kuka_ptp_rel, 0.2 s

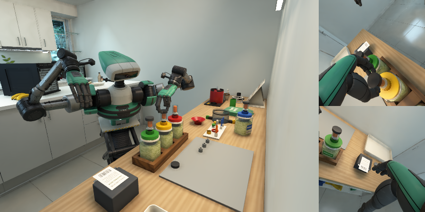R joints 101 64 -32 120 -88 109 -144, 424 -241 319, 1 -1 -100, 96 27 0, 96, tips 15 -12 123, 21 106 124, 4 106 125, -13 107 122, -28 104 102. L joints 132 59 -91 106 124 -72 -23, 480 131 239, 1 0 -100, -30 95 0, 36, tips 15 -22 124, 24 -73 125, 6 -73 125, -10 -42 56, -22 -41 51. Torso joints 146. Base. Camera 1198 -263 491, -86 44 -27, 46 89 -1

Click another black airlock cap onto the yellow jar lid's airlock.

L: GRIP(39.4)
L: SET_thumb({thumb_x -0.1, thumb_y 6.1, thumb_z 0.3})
L: SET_index({index_x 0.0, index_y -3.7, index_z 0.3})
L: SET_middle({middle_x 0.0, middle_y -3.7, middle_z 0.2})
L: SET_little({little_x -0.4, little_y 1.0, little_z 1.1})
